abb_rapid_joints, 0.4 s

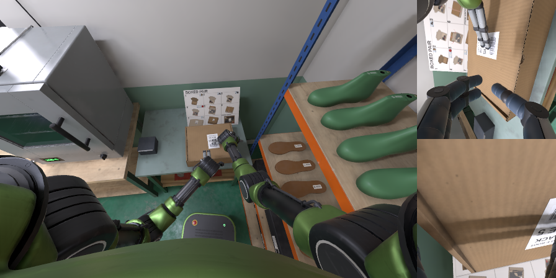R joints -19 23 49 -42 -63 -54, 653 -89 887, 40 18 -90, -17 98 12, 126, tips 0 -104 126, 12 106 125, -12 103 129. L joints -38 -8 104 -11 -85 47, 481 45 999, 81 14 -57, -56 -10 -82, 14, tips 0 16 146, 12 -15 146, -12 -15 147. Torso joints 826. Base. Camera 101 5 1816, 52 4 -85, 7 -100 0
T_ROB_R: MoveAbsJ [-18.9,23.4,48.6,-42.4,-62.6,-53.7], vmax, fine, tool0;
T_ROB_R: g_MoveTo 126.1;
T_ROB_R: Set_thumb [0.0,-104.0,126.2];
T_ROB_R: Set_index [11.5,106.3,125.4];
T_ROB_R: Set_middle [-11.5,102.5,129.3];
T_ROB_L: MoveAbsJ [-37.8,-8.3,103.7,-11.2,-85.1,47.4], vmax, fine, tool0;
T_ROB_L: g_MoveTo 14.0;
T_ROB_L: Set_thumb [0.0,16.3,145.5];
T_ROB_L: Set_index [11.5,-14.8,146.4];
T_ROB_L: Set_middle [-11.5,-14.8,146.8];
Set_torso [825.8];
Set_base [0.0,0.0,0.0];

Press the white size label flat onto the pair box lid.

T_ROB_R: MoveAbsJ [-18.7,30.4,37.1,-44.8,-59.7,-49.9], vmax, fine, tool0;
T_ROB_R: Set_thumb [0.0,-104.1,126.2];
T_ROB_R: Set_index [11.5,96.2,133.8];
T_ROB_R: Set_middle [-11.5,105.0,126.6];
T_ROB_L: g_MoveTo 13.9;
T_ROB_L: Set_thumb [0.0,16.2,145.6];
T_ROB_L: Set_index [11.5,-14.3,146.6];
T_ROB_L: Set_middle [-11.5,-14.9,146.7];
Set_base [0.1,0.0,0.0];
